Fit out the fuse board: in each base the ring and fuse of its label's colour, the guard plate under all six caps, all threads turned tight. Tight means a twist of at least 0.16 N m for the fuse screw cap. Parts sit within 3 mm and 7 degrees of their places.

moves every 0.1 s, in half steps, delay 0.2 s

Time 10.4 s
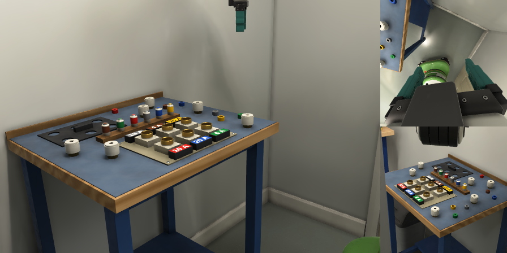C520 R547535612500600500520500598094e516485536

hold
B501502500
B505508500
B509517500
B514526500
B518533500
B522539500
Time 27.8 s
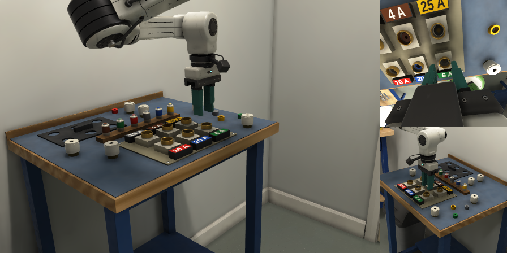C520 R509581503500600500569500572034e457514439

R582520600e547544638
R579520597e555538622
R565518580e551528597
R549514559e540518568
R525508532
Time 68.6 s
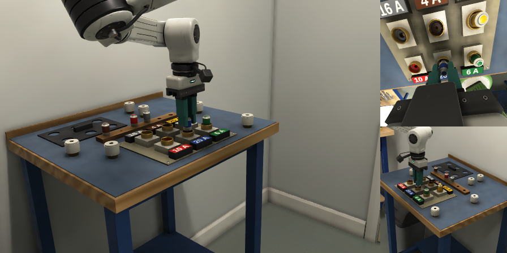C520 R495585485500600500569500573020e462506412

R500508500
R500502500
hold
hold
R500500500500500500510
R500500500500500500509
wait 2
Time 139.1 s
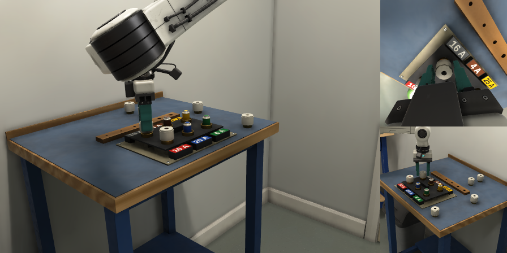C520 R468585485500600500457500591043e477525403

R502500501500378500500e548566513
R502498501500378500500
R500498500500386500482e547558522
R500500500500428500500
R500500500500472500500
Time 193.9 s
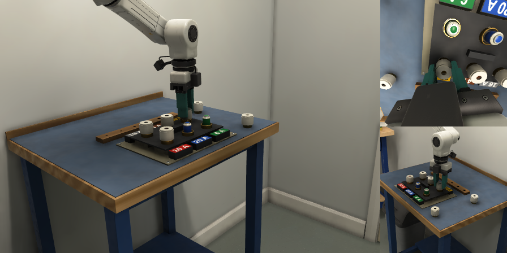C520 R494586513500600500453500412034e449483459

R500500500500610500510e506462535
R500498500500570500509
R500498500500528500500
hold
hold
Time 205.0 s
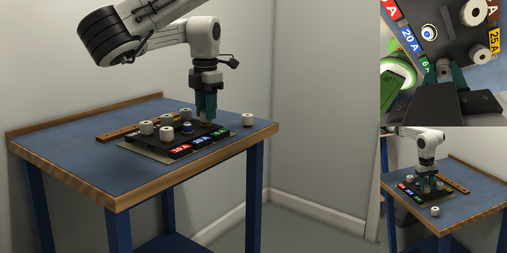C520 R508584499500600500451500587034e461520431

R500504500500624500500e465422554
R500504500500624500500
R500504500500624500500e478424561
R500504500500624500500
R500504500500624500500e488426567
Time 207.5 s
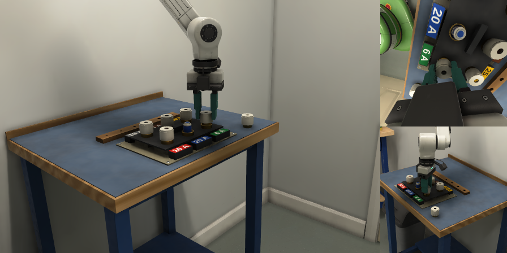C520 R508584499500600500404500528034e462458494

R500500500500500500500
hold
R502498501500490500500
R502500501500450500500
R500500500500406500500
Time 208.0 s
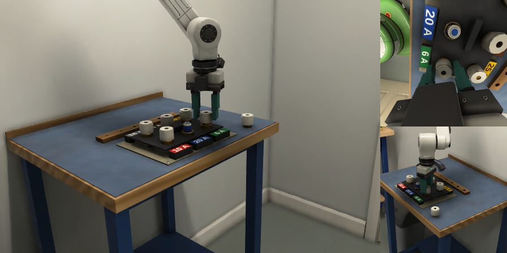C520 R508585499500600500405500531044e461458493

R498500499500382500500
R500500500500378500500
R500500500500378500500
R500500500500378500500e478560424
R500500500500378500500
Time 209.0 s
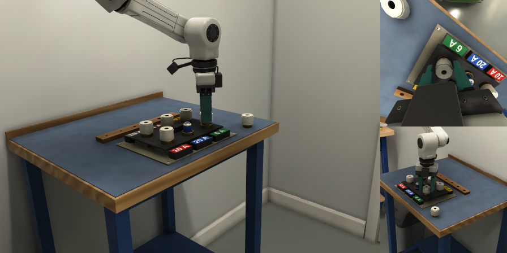C520 R508585499501600500512500401044e449486457

R501500498500378500500
R500500500500378500500
R500500500499378502500e530574450
R500500500499378502500
R502500501500378500500
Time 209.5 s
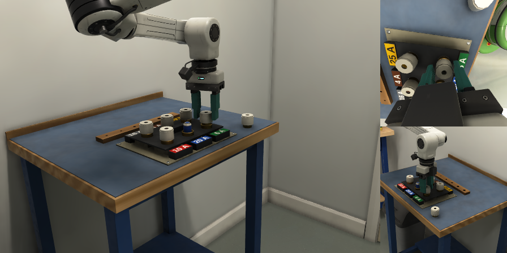C520 R508585499501600500595499468044e453506440

R500500500500378500500
R500500500500378500500e553576463
R500500500500378500500
R500500500500378500500
R502498501499378502500
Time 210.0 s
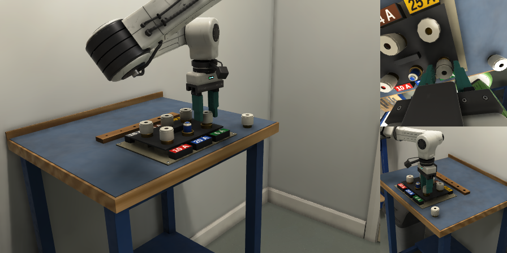C520 R508585499500600500562500579044e469531426

R502500501499378502500
R500500500500386500482e576564487
R500500500500428500500
R500500500500474500500
hold
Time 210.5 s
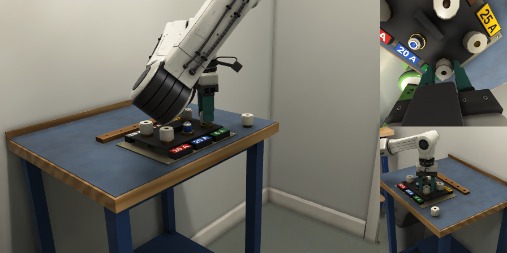C520 R508585499500600500469500595044e487548422

hold
hold
hold
hold
R500500500500546500500
R500500500500592500500
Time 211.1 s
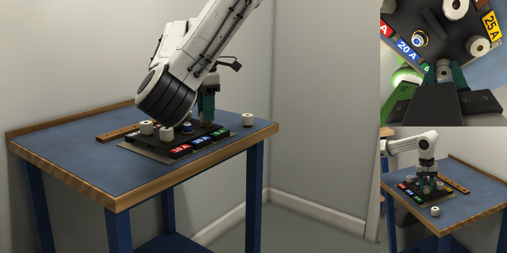C520 R508585499500600500468500595035e487548422

R500500500500612500500
R500500500502612501500e425424520
R500500500502612501500
R500500500500614500500
R500500500500614500500
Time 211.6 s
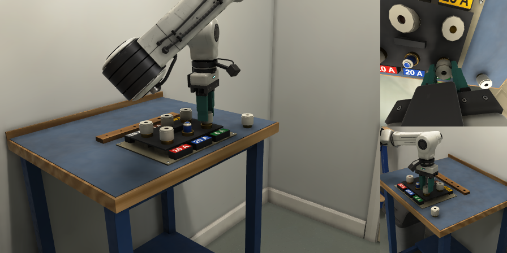C520 R508585499500600500548500587035e473535425

R500500500500612500500
R500500500500612500500e452424544
R500500500502614501500
R500500500502614501500
R500500500499612502500
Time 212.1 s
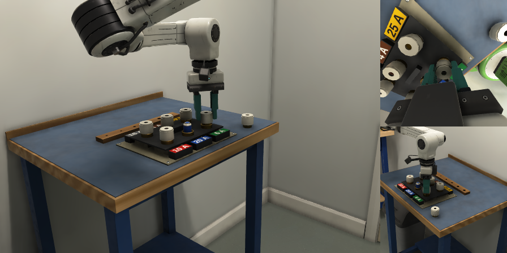C520 R509585499501600500600499503035e458516434

R498500499499612502500e472426558
R498500499502612501500
R498500499502612501500
R498500499501614503500
R498500499501614503500
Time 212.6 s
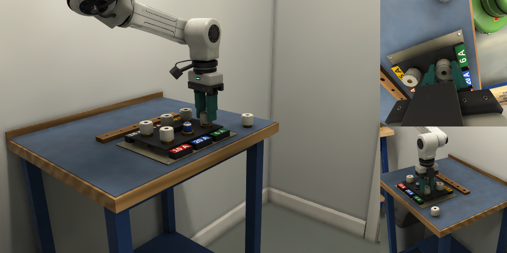C520 R509585499501600500554500416035e451497448

R498500499502614501500e500432566
R498500499500612500500
R497500501500612500500
R499500502502612501500
R499500502502614501500e515454559
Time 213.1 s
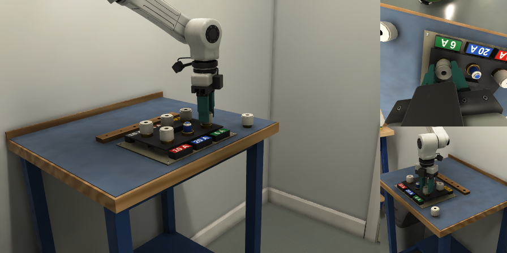C520 R509585499501600499446500416034e450477468

R499500502502614501500e509476530
R499500502502606501510e505486516
R499500502502568501509
hold
hold
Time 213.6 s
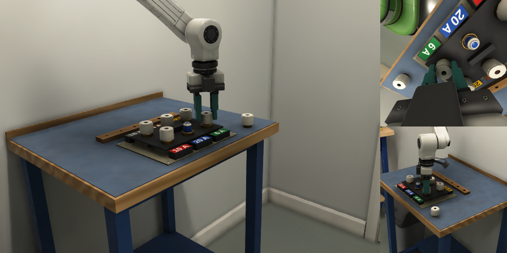C520 R508585499500600500400500491034e453469477

hold
hold
R501498498500492500500
R501498498500450500500
R500500500500404500500
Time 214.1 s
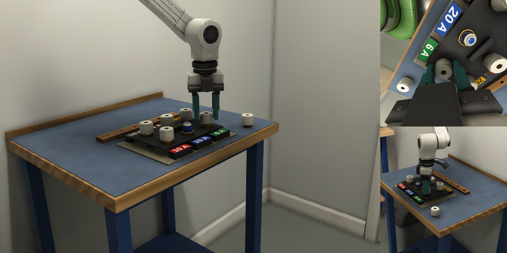C520 R508585499500600500400500492043e453469478

R500502500500382500500
R500500500500378500500
R500500500500378500500
R500500500500378500500
R500500500500378500500e508570436
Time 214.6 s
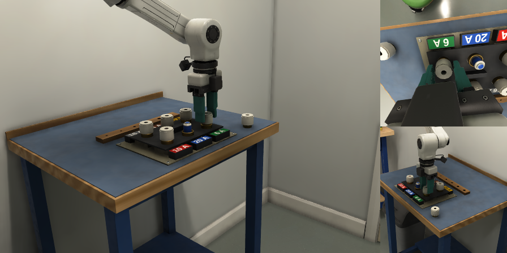C520 R508585499500600500445500417043e449482462

R500500500500378500500
R502500501500378500500
R502500501500378500500
R500498500500378500500e529572448
R500500500500378500500
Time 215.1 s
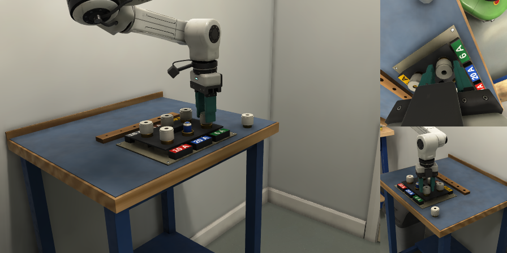C520 R508585499500600500560500420043e453506441

R500500500498378499500
R500500500500378500500
R500500500499378502500
R503500499499378502500
R502500501500378500500
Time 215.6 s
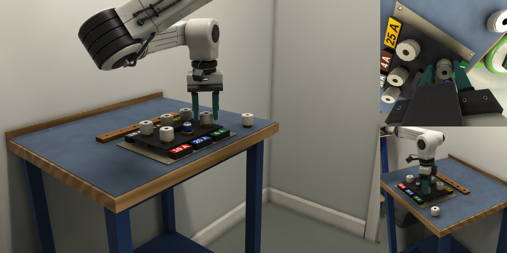C520 R508585499500600500600500509043e462522430

R500500500500378500500e569572474
R500500500500378500500
R500500500500378500500
R500498500500378500500
R500498500500378500500
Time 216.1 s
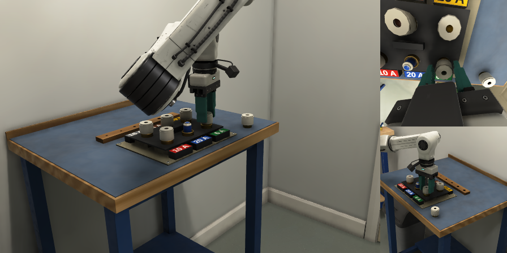C520 R508585499500600500536500593043e480542423

R500500500500378500500e558540503
R500500500498378499500e520514504
R500500500498378499500e501500503
R502500501500386500482e497498501
R502500501500428500500e497498501
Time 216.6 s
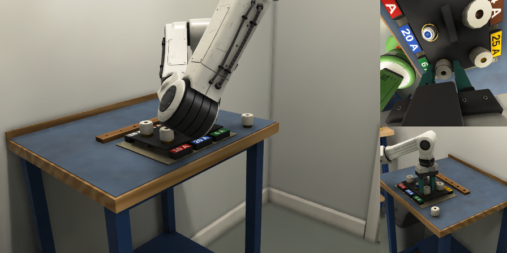C520 R508585499500600500431500572043e497555422

R500500500500472500500
hold
hold
hold
hold
hold
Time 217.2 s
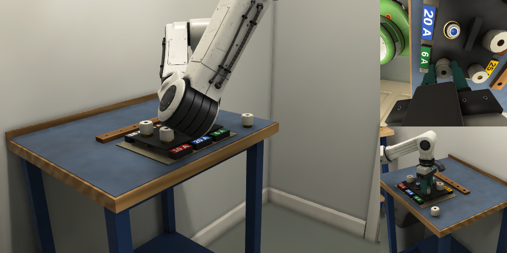C520 R509585499501600500407501536036e497555422

R498500499501550503500
R498500499501598503500
R498500499500620500500e408434506
R498500499499622502500
R498500499501622503500
R497500501501622503500e418420523
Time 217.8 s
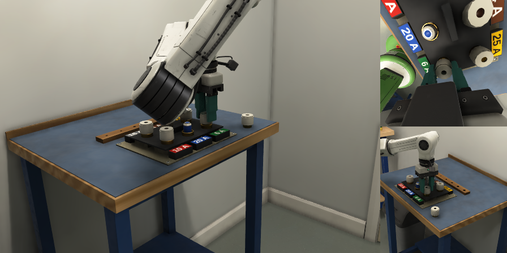C520 R509585499501600500449500586036e486547422

R497500501502622501500
R497500501502622501500
R499500502501622503500e436418540
R499500502501622503500
R499500502502622501500
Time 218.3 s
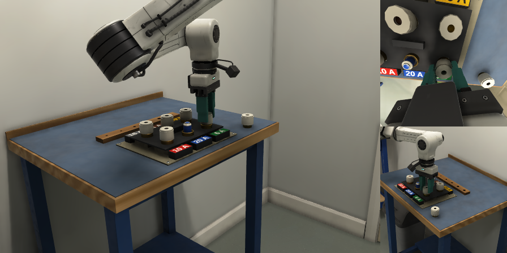C520 R509586499501600500553500585036e466527428

R499500502500622500500
R499500502500622500500e462420557
R499500502502622501500
R499500502502622501500e475422562
R500500500500622500500
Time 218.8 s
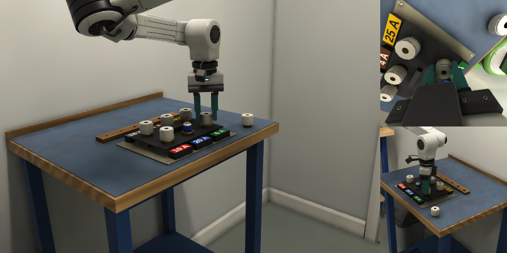C520 R508586499500600500600500492036e454507441

R500500500500622500500e487424568
R500500500500620500500
R500500500500620500500
R500500500500620500500e504432575
R500500500500620500500
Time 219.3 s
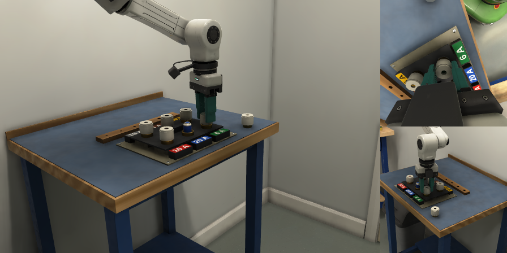C520 R508586499500600500537500407036e449487458

R500500500500620500500
R500500500502620501500e524440580
R500500500502620501500
R500500500500620500500
R500500500500610500510
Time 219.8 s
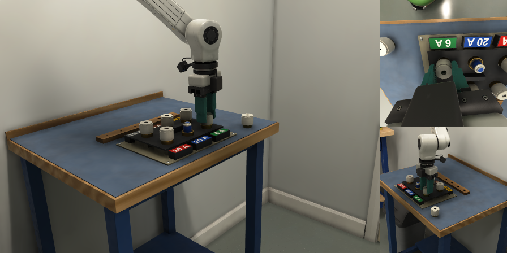C520 R508586499500600500434500425036e453470478

R500500500500570500508
hold
R500500500500504500500
hold
hold
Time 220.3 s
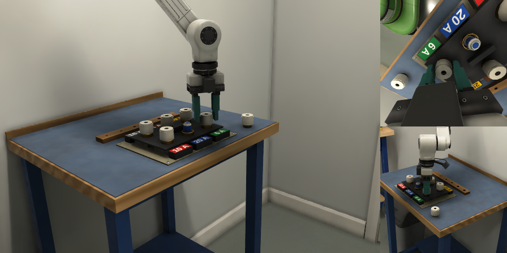C520 R508586499500600500402500479044e460460493

R500500500500492500500
R501500498500456500500e463544431
R501500498500416500500e435592361
R498498499500394500500e447604356
R499498502502390501500
R501500503502388501500
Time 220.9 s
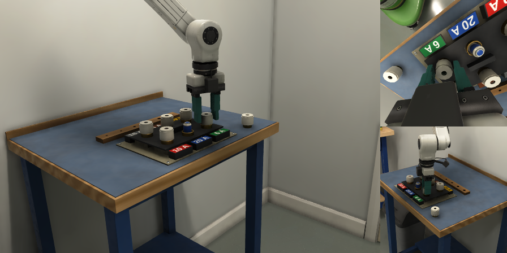C520 R508586499500600499419500442044e451475471

R500500500500386500500
R500500500500386500500e500560438
R500500500500388500500
R502500501500388500500
R500500500500388500500
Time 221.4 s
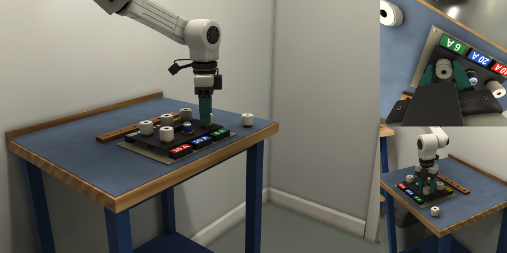C520 R508586499500600500509500400044e450492452

R501500498500388500500
R500500500500388500500
R502500501500386500500e530570455
R500500500499392502482
R500500500499428502500
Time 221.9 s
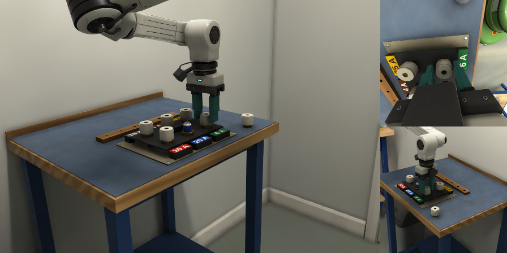C520 R508586499500600500585500447044e454507439

R500500500500472500500
R500500500
hold
hold
R500500500500504500500
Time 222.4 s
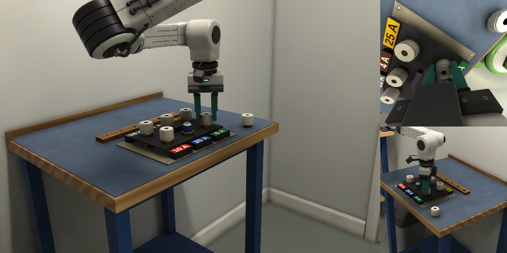C520 R509586499500600500600500497034e459517434

R500500500500540500500
R500500500500584500500
R500500500500606500500
R500500500500610500500
R500500500500610500500e475428557
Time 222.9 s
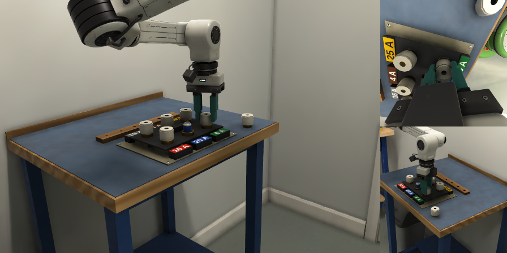C520 R509586499500600500591500459034e456512437

R500500500500610500500
R500500500500610500500
R500500500500610500500e491432566
R500500500500612500500
R500500500502612501500
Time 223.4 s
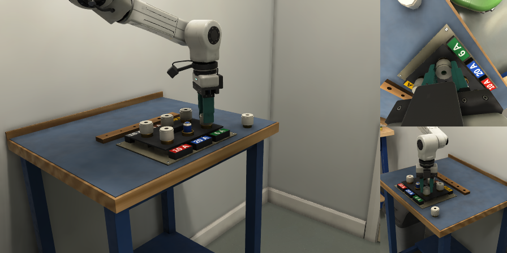C520 R509586499501600500514500401034e450494451

R500500500502610501500
R500500500500608500500
R500500500502588501500
R500500500502564501500e504484521
R500500500500538500500e499502497
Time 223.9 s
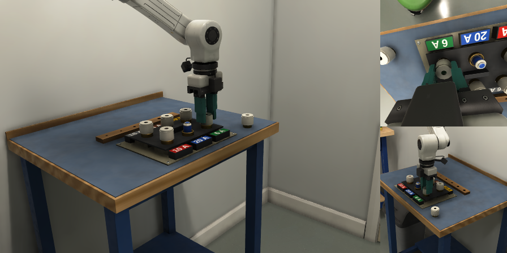C520 R509586499500600499426500433034e450477469

hold
hold
hold
R500500500500504500512
hold
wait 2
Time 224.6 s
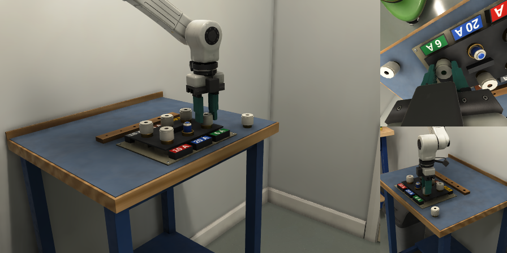C520 R508586499500600500413500450035e451476471

hold
hold
R500496500
R500482500
R503462502500496500503
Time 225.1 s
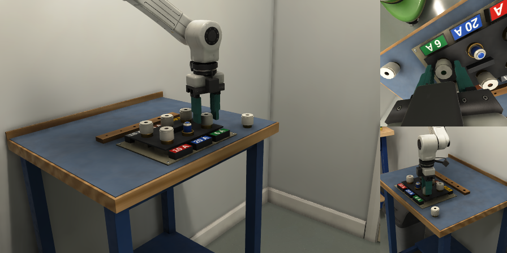C520 R508586499500600500413500451047e451475471

R520452509500460500500
R539452520500418500500
R557472529500396500500
R571492537500394500500e510594540
R578510541500394500500e522608558
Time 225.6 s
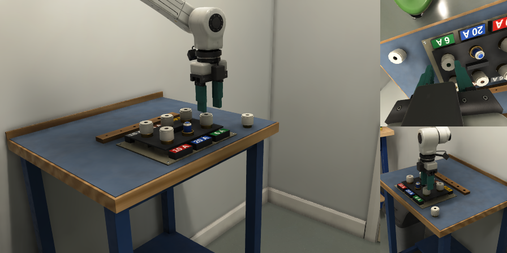C520 R512577501500600500430500428047e450474469

R578518541500392500500
R573526538500388500500
R566530534500388500500
R550530525500390500500e546606512
R534528517500392500500e539590492
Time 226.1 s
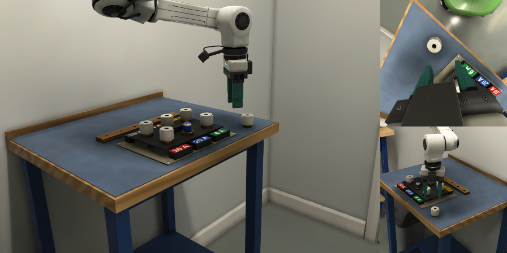C520 R532579511500600500522500402050e457503480

R517520510500426500500
R507508504500468500500
hold
hold
R500516500
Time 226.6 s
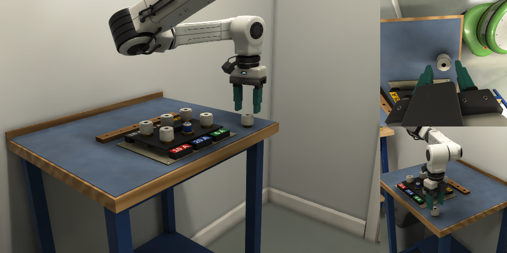C520 R540585515500600500582500442050e465522480

R500532500
R500536500
R501528498500500500475
R500516500
hold
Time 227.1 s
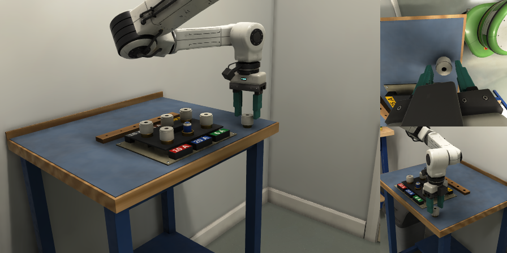C520 R540591515500600500582500442050e466524479

hold
hold
hold
hold
hold
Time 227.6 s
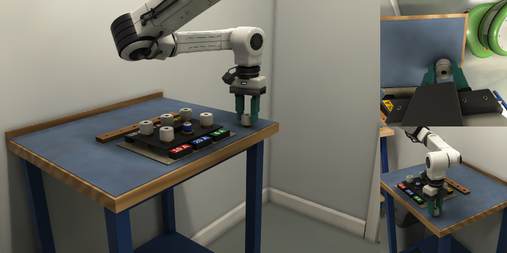C520 R540593515500600500582500443036e466525478

R500496500
R498482499
R494468494500494500500
R482456488500454500500
R468450480500412500500
R457452469500392500500e495526410
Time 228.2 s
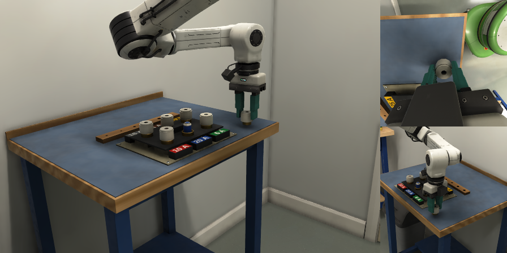C520 R539588515500600500585500447036e465525475

R449456465500388500500e486500414
R443460462499388502500e475474422
R440466460499388502500e472464418
R439472457500388500500e480464409
R437476456500386500500e494476396
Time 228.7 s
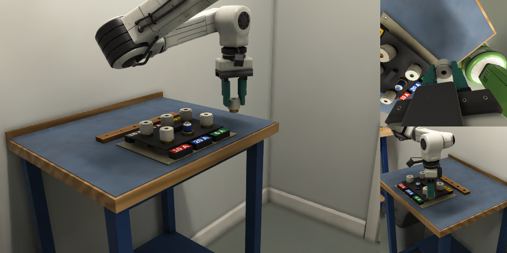C520 R527577507500600500595500532036e461525457

R436478455498386499500e502474394
R435484457498388499500e516486390
R435490457500388500500e530498389
R437496456500388500500e532490397
R443504459500388500500e541500410
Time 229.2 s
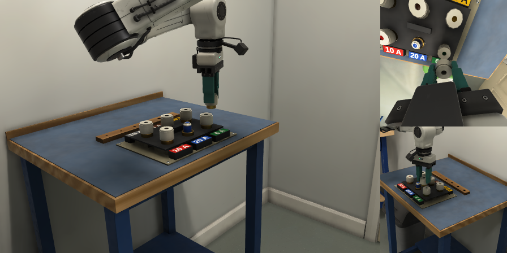C520 R509571494500600500511500599036e462519424

R450514466500388500500e554526423
R465522476499388502500e562554445
R480526487499396502500e560560470
R491522495500434500500
R498514499500476500500
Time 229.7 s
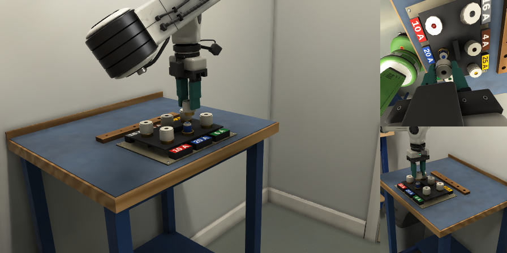C520 R496573486500600500426500568036e473523407

hold
R502502501
R500500500
R500500500500500500500
R500502500500498500500
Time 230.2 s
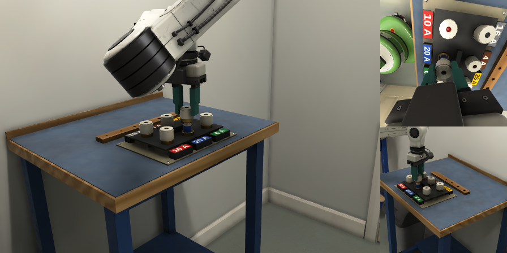C520 R495577485500600500410500544036e478529405

R500514500500488500500
R500526500500480500500
R502530501500486500500
R500526500
R500518500
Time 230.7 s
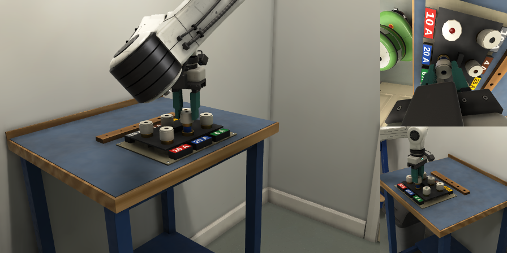C520 R495581485500600500406500535036e482532404

R500510500500508500500
R502504501500548500500e468466505
R500502500500594500500
R500502500500618500500e431420517
R500502500500622500500
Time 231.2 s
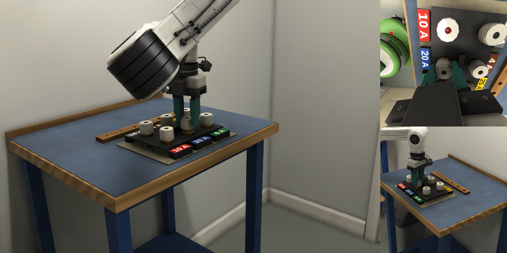C520 R496584485500600500417500555035e480530404

R500502500500624500500e440420530
R500502500501624503500e443418537
R500502500501622503500
R500502500500622500500e453422543
R500502500500622500500
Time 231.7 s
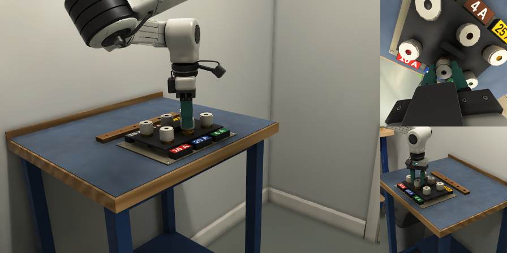C520 R496584485500600500523500597035e461505413

R500502500500622500500e463426557
R500502500500622500500
R500502500500624500500e472428567
R498502499500624500500e476426571
R498502499500622500500
